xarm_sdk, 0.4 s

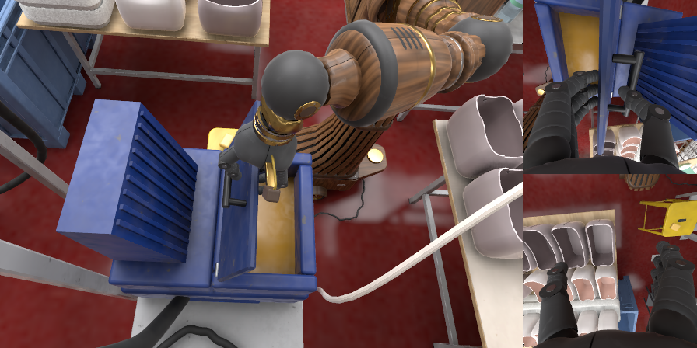R 434 -370 1370, 0 0 -100, 0 100 0, 126, tips 0 -75 145, 23 74 147, 0 74 147, -23 74 147. L 449 719 1462, 18 5 -98, 98 0 18, 26, tips 0 22 145, 23 -22 147, 0 -22 147, -23 -22 147. Camera 458 951 1980, -5 -41 -91, -100 -3 7
right.set_servo_cartesian([434.2, -369.6, 1369.7, 179.9, 0.1, 179.9])
right.set_gripper_position(850)
right.move_thumb(0.0, -75.3, 145.1)
right.move_index(23.0, 73.6, 146.7)
right.move_middle(0.0, 73.6, 146.7)
right.move_ring(-23.0, 73.6, 146.7)
left.set_servo_cartesian([448.7, 718.9, 1461.7, 169.5, -2.7, 90.6])
left.set_gripper_position(177)
left.move_thumb(0.0, 21.9, 144.7)
left.move_index(23.0, -22.2, 146.8)
left.move_middle(0.0, -22.1, 147.1)
left.move_ring(-23.0, -22.3, 146.8)

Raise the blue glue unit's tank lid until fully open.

right.set_servo_cartesian([433.4, -371.6, 1369.1, 179.9, -0.1, 179.7])
left.set_servo_cartesian([513.4, 716.7, 1475.5, 166.3, -3.0, 90.2])
left.set_gripper_position(174)
left.move_thumb(0.0, 23.4, 144.9)
left.move_index(23.0, -20.8, 146.4)
left.move_middle(0.0, -20.6, 146.7)
left.move_ring(-23.0, -20.7, 146.6)
